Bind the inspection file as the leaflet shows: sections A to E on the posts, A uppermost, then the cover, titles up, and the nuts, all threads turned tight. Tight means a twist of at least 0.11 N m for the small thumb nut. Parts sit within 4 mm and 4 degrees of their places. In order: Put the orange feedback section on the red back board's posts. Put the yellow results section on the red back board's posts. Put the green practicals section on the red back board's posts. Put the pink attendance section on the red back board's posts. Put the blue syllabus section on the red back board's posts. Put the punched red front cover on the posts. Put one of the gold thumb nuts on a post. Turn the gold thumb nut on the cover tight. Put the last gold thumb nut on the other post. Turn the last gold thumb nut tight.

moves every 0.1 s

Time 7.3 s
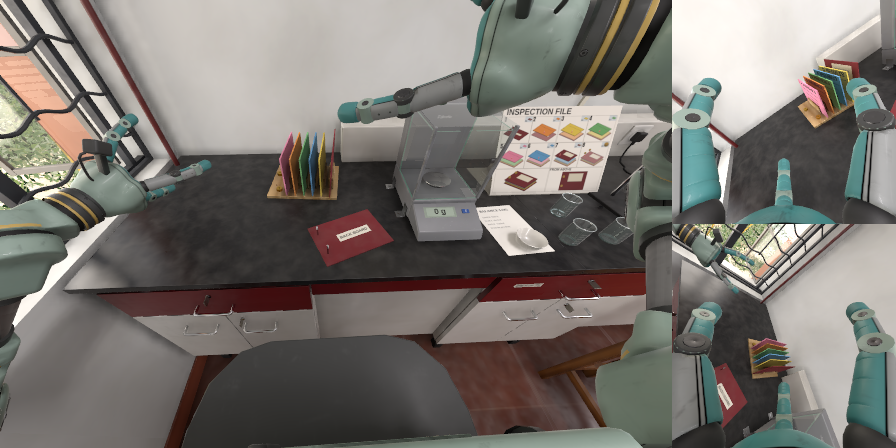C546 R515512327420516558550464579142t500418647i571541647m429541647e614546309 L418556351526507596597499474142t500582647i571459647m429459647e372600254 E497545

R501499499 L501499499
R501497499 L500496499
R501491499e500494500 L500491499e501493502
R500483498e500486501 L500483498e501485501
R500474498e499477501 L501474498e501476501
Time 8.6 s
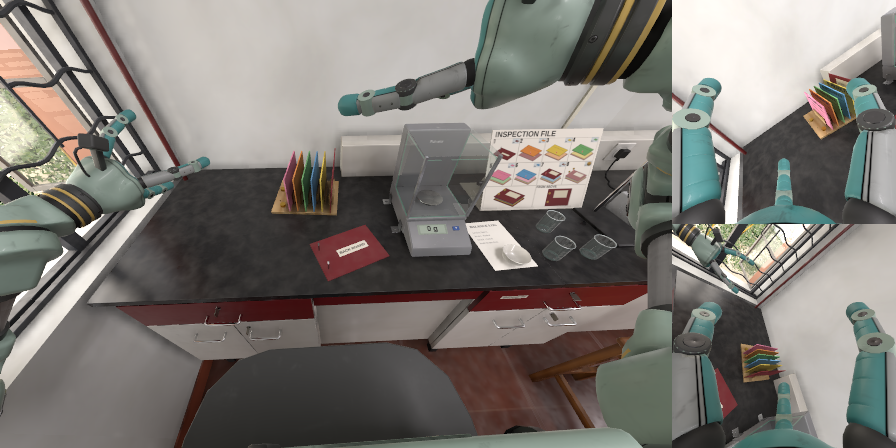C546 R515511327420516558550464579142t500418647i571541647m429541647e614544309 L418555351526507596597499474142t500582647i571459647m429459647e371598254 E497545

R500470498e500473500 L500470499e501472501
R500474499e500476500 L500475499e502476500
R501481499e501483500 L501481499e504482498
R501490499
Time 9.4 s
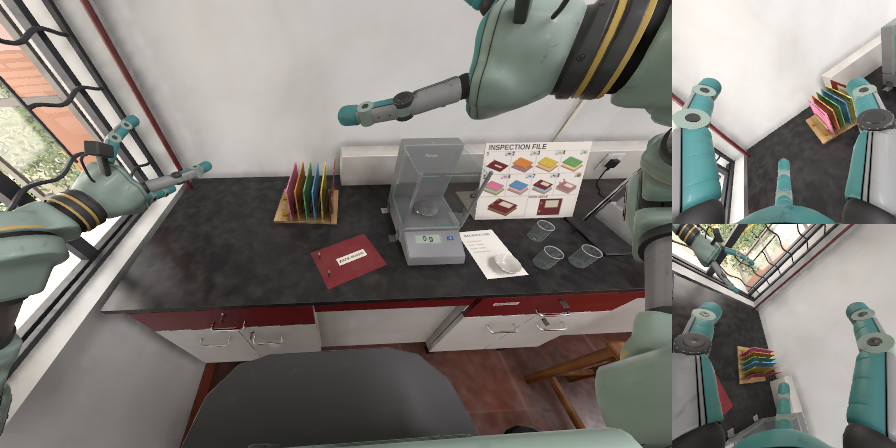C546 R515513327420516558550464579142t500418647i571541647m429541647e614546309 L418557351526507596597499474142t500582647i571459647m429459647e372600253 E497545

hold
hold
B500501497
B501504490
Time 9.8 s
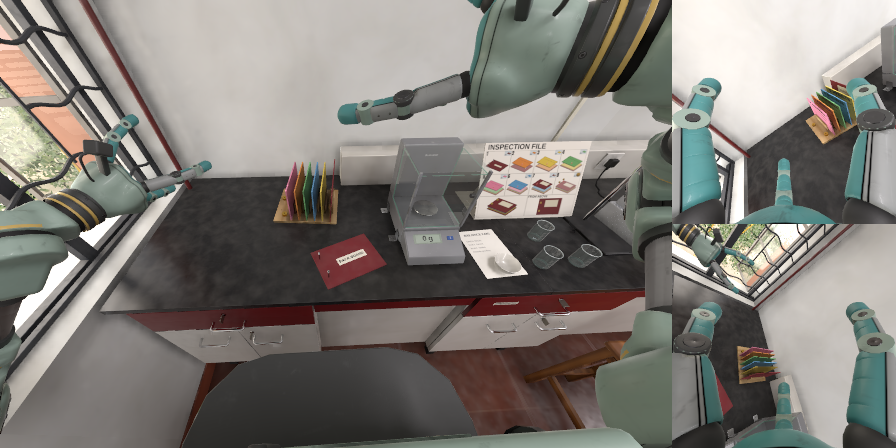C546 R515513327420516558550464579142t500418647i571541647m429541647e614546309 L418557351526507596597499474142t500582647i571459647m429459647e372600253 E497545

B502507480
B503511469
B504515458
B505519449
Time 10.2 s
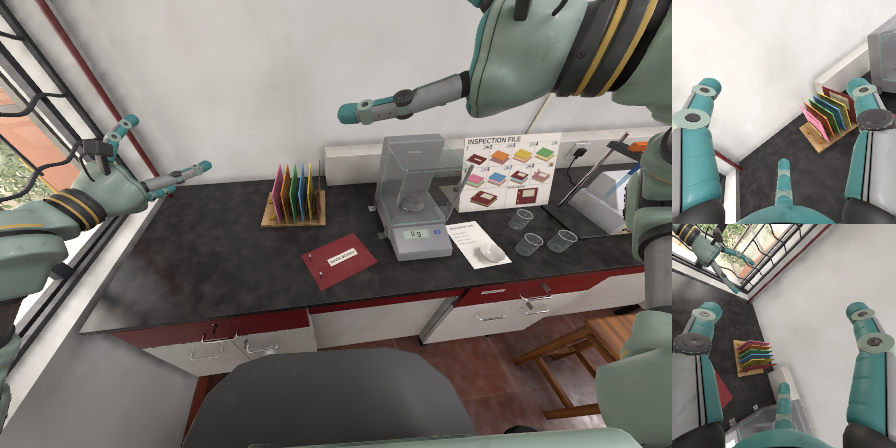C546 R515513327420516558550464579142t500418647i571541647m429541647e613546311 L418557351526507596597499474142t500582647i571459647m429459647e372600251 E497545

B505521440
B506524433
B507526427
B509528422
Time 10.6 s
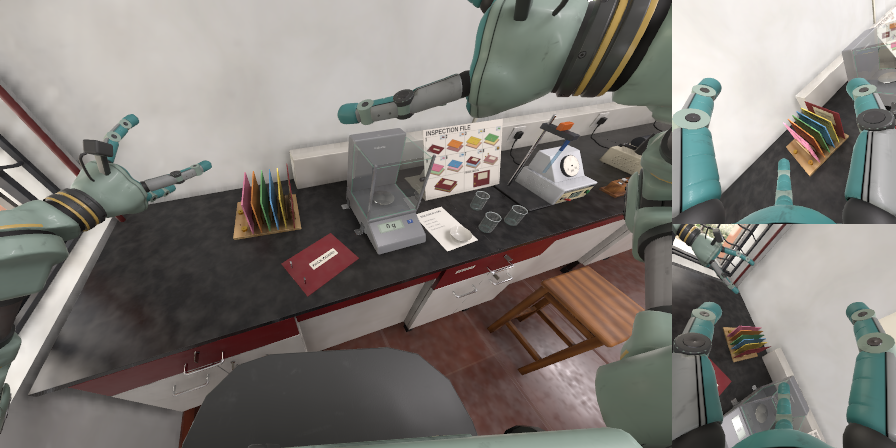C546 R515513327420516558550464579142t500418647i571541647m429541647e613546312 L418557351526507596597499474142t500582647i571459647m429459647e372600250 E497545

B509529417
B509530415
B509530414
B509530415
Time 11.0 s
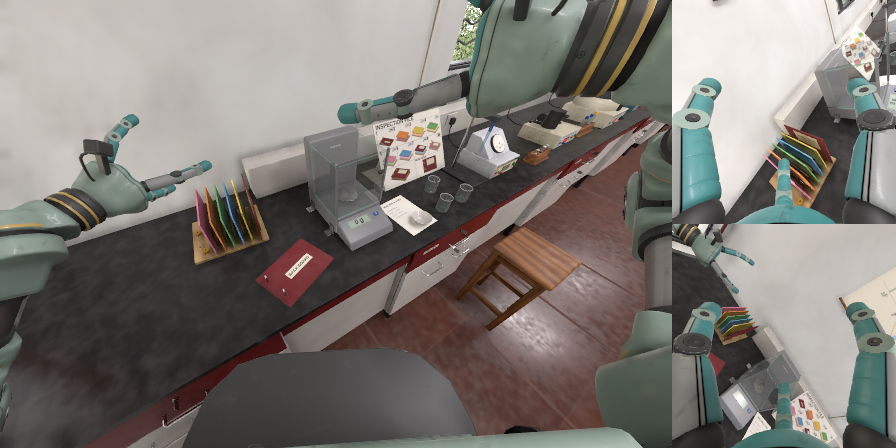C546 R515513327420516558550464579142t500418647i571541647m429541647e613546312 L418557351526507596597499474142t500582647i571459647m429459647e373600250 E497545

B509530417
B508529420
B508527424
B507524430
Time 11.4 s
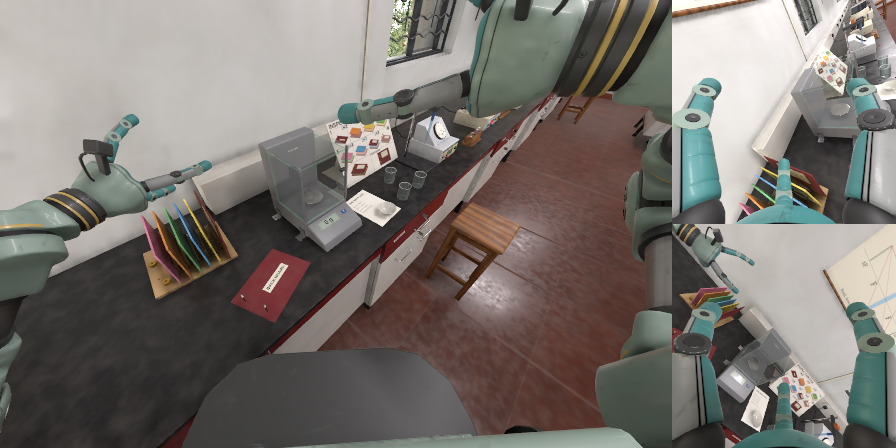C546 R515513327420516558550464579142t500418647i571541647m429541647e614546312 L418557351526507596597499474142t500582647i571459647m429459647e373600250 E497545

B506522438
B505519446
B504516455
B503513464
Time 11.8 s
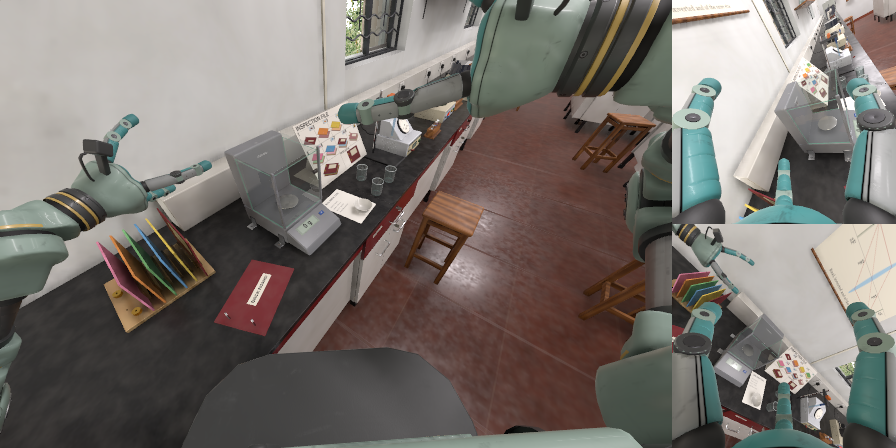C546 R515513327420516558550464579142t500418647i571541647m429541647e614546310 L418557351526507596597499474142t500582647i571459647m429459647e372600252 E497545

B502509475
L501498498 B501505486
hold
hold
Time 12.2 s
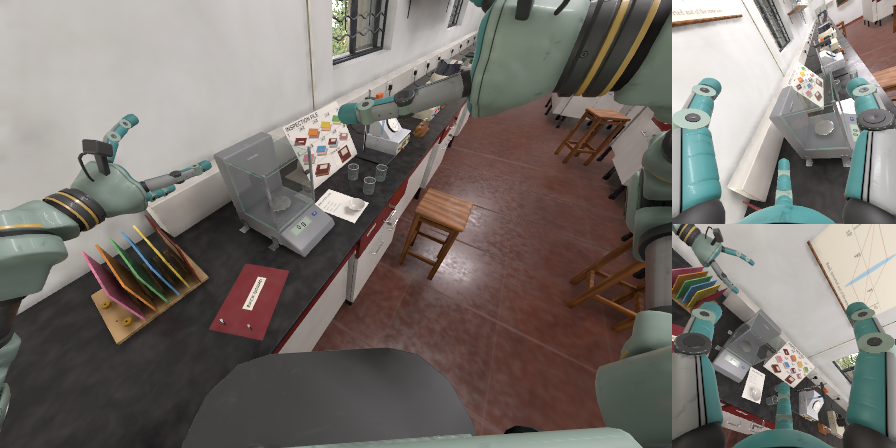C546 R515513326420516558550464579142t500418647i571541647m429541647e615546309 L418557351526507596597499474142t500582647i571459647m429459647e372600253 E497545

hold
hold
hold
hold
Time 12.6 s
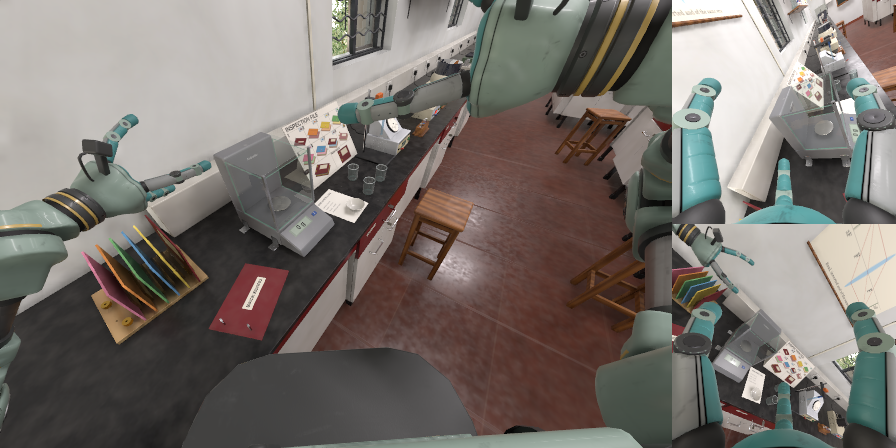C546 R515513327420516558550464579142t500418647i571541647m429541647e614546309 L418557351526507596597499474142t500582647i571459647m429459647e372600253 E497545

E506500
E528500
E560500
E595499
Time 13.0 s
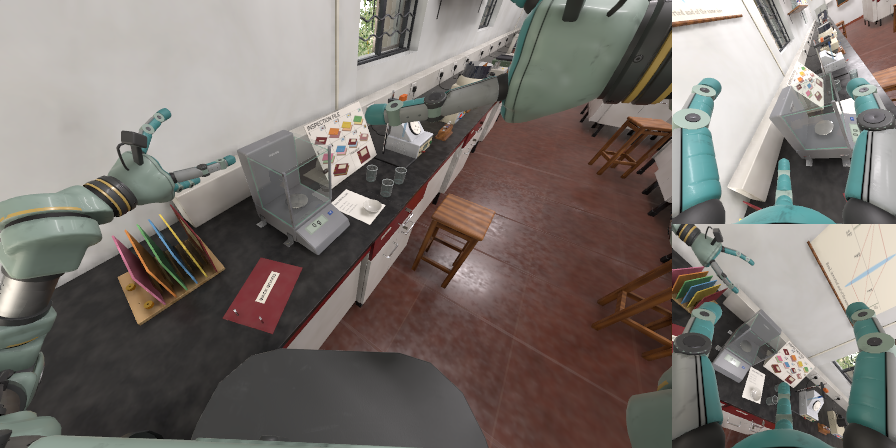C546 R527513324428516568560464572142t500418647i571541647m429541647e623546293 L434557361538507592592499462142t500582647i571459647m429459647e376600270 E504545

E620499
E630499
E623499
E598499
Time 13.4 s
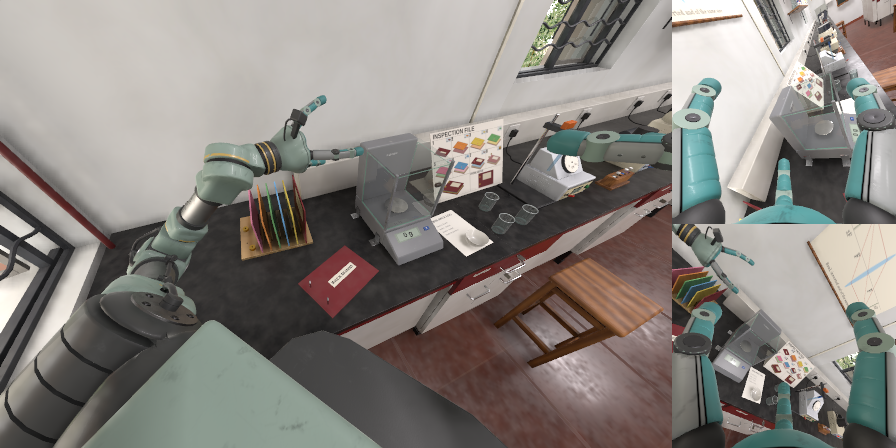C546 R569513299471516594587464533142t500418647i571541647m429541647e638546225 L506557377579507561561499421142t500582647i571459647m429459647e411600327 E534545

E562500
hold
hold
hold
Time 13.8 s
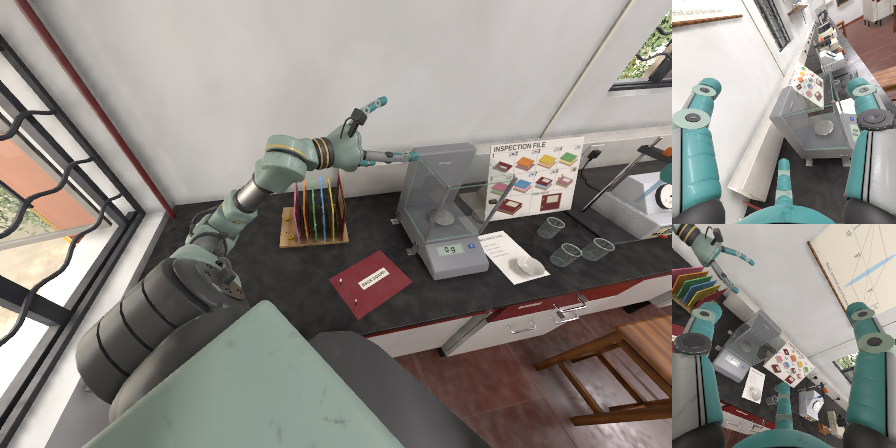C546 R579513288486516598592464519142t500418647i571541647m429541647e635546204 L529557374587507548549499413142t500582647i571459647m429459647e427600340 E543545

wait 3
Rt500501499i499500499m501500499
Rt500507502i497498500m503498500
Rt500523507i496498501m504498501
Rt500523506i495497501m505497501
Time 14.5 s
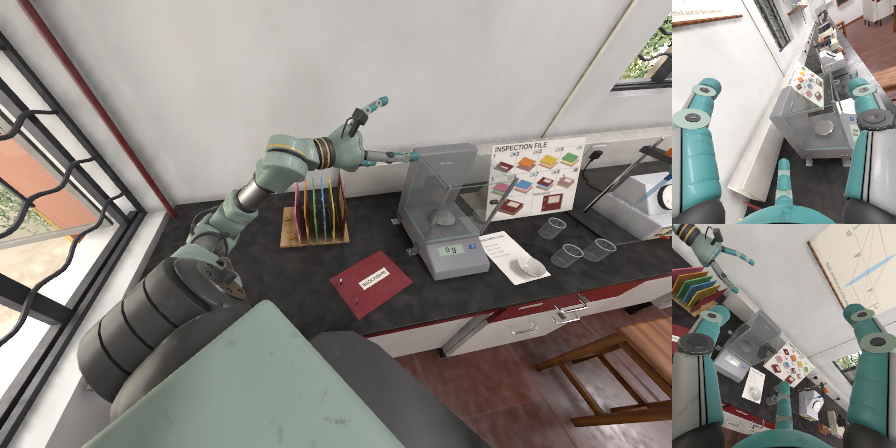C546 R579513288486516598592464519134t500431651i568539647m432539647e635546204 L529557374587507548548499412142t500582647i571459647m429459647e427600340 E543545

Rt500523505i495497501m505497501
Rt500524502i495497500m505497500
Rt500524501i495497500m505497500
Rt500524499i495497500m505497500
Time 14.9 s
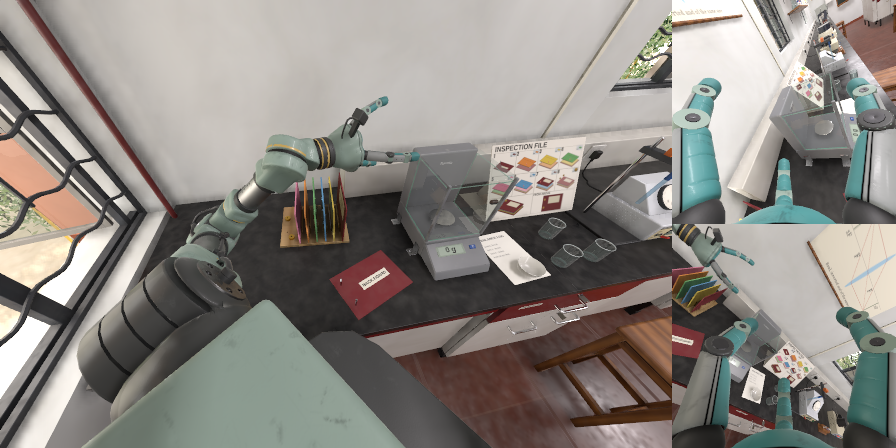C546 R579513288486516598592464519104t500461654i561535648m439535648e635546204 L529557374587507548548499412142t500582647i571459647m429459647e427600340 E543545

Rt500523497i495497500m505497500
Rt500523495i495497500m505497500
Rt500521494i495497500m505497500
Ri495497499m505497499
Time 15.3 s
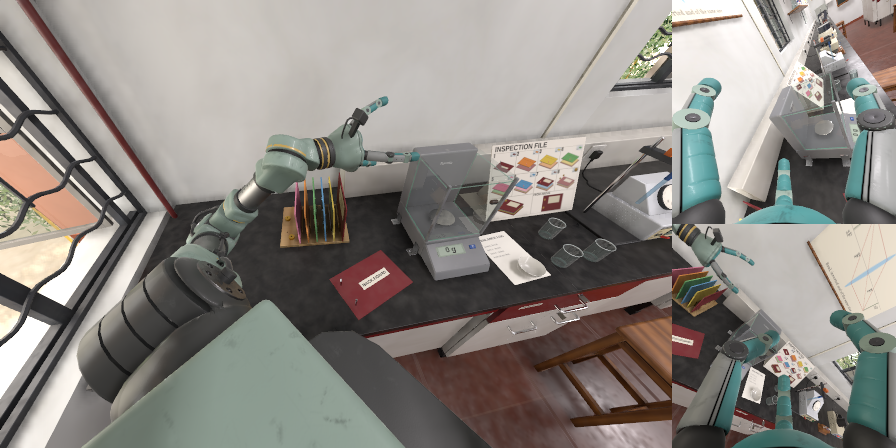C546 R579513288486516598592464519077t500488649i555532647m445532647e635546204 L529557374587507548548499412142t500582647i571459647m429459647e427600340 E543545

Rt500507497i496497499m504497499
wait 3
R499498497
hold
hold
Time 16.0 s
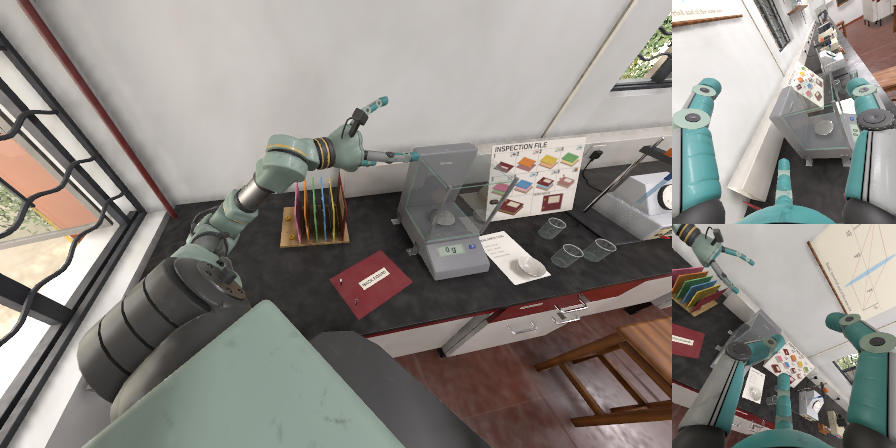C546 R579513288486516598592464519069t500492647i552529647m448529647e635546204 L529557374587507548548499412142t500582647i571459647m429459647e427600340 E543545

hold
hold
R498503500498498498500 L500502502505500502500t500492500i493504500m507504500
R496509504495494497500 L500506506510499504500t500488500i489506500m511506500
R493520509490489495500 L501512511519500506500t500489500i490506500m510506500
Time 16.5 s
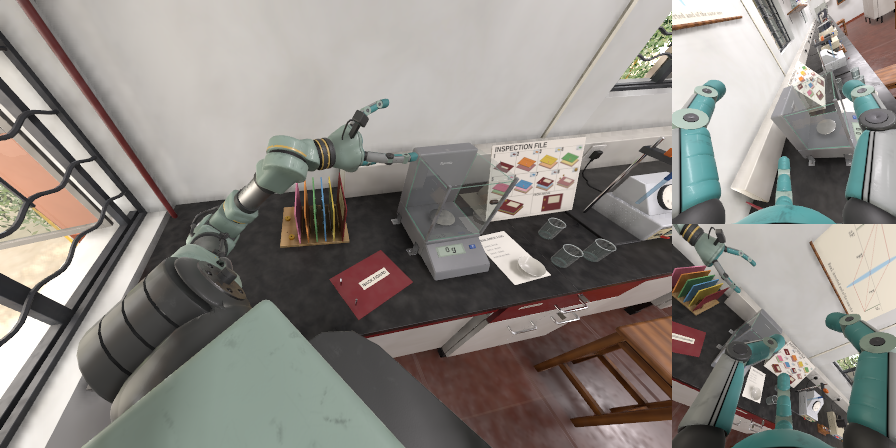C546 R578514288485518597591463521069t500492647i552529647m448529647e635546204 L529558375587507549549503413134t500575647i565462647m435463647e427601340 E543545

R491529514486484494500 L502514514527501508500t500491500i491505500m509505500
R490537517483481495500 L502514514532504508500t500494500i490506500m510506500
R490542518481478497500 L501511512534508508500t500495500i490506500m510506500
R490546517480477501500 L500508508533513508500t500495500i491506500m509505500
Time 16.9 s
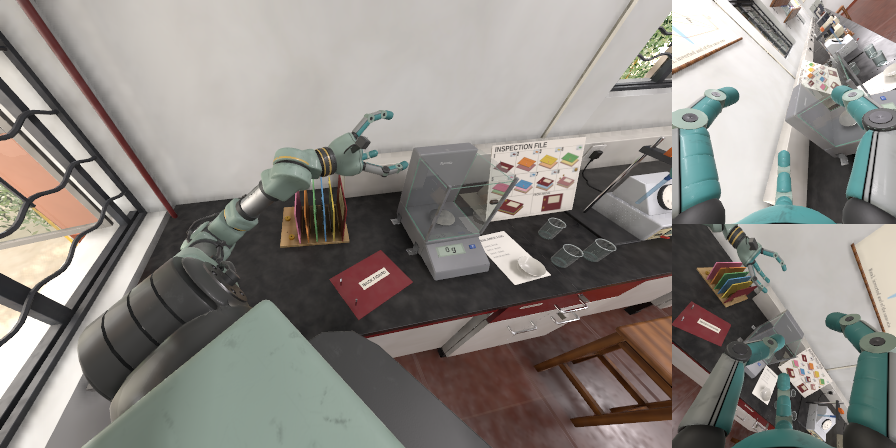C546 R575525293468536588582464545069t500492647i552529647m448529647e635550208 L530562380589499546543535417109t500565647i553469647m447469647e423603336 E543545

R490546515480477504500 L498504505531516507500t500493500i490506500m510506500
R491537511484482506500 L497501502524514506500t500492500i490506500m510506500
R494526507488488506500 L495500501516510504500t500492500i490505500m510506500
R496516503492492505500 L496498500510507503500t500492500i490505500m510506500
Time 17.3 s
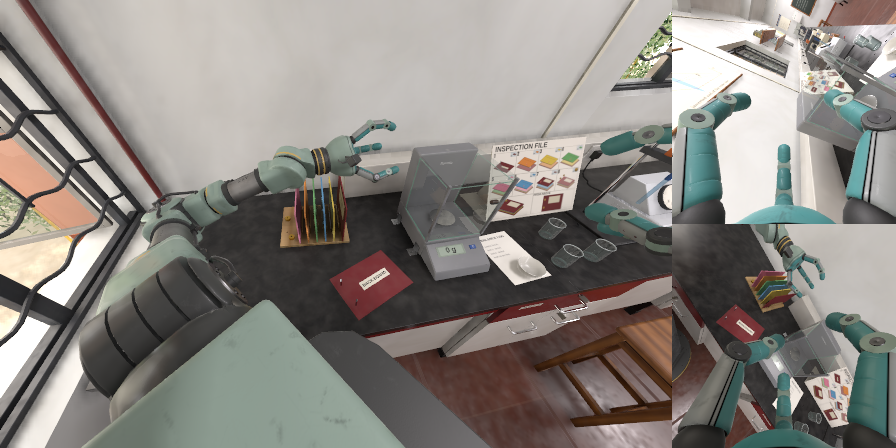C546 R572539297448549570571479567069t500492647i552529647m448529647e634556214 L530564381595495531527561425087t500557647i542476647m458476647e410584338 E543545

R498512501494494504500 L500497498507506502500t500492500i490506500m510506500
R498511501495494504500 L499497499506505502500t500491500i489506500m511506500
R498511502495495504500 L495499499505504502500t500491500i489506500m511506500
R497512502495495504500 L492499501505504502500t500488500i489506500m511506500
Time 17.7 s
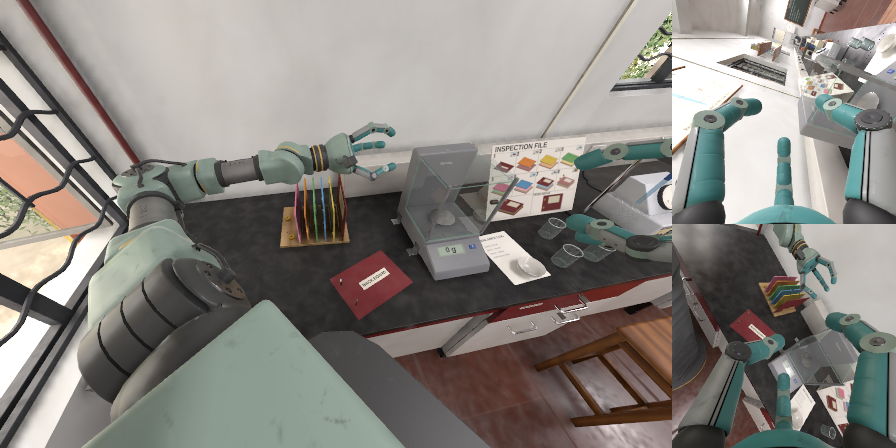C546 R571543298441551563567487573069t500492647i552529647m448529647e633559216 L530563382597495524521567429062t500547647i530482647m470483647e407565342 E543545

R497511502495495504500 L492500499505505503500t500488500i489506500m511506500
R496512502494494505500 L493501498506506504500t500487500i490506500m510506500
R496515502492493507500 L493503498506507505500t500487500i495503500m505503500
R496518503491492509500 L492504499507508506500t500487499i496503499m504502499
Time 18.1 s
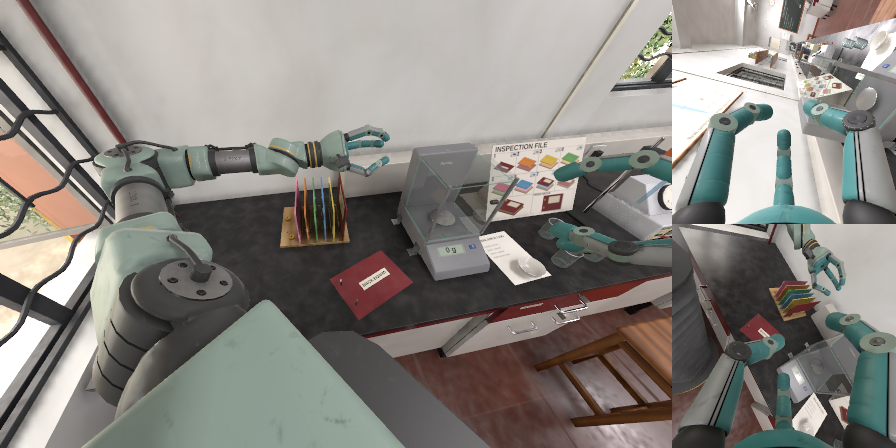C546 R569548299434551555562496578069t500492647i552529647m448529647e633562219 L527564382598497519515572432035t500531647i519489647m481489647e406557341 E543545

R496519503491492510500 L491505500507509507500t500495499i496502498m504502498
R495520504490491511500 L490505501508509508500t500492497i487508494m513507494
R493526505487489515500 L485508503509511510500t500495500i499500500m501500500
R492532507483487520500 L478511506510512514500t500493498i493504497m506504497
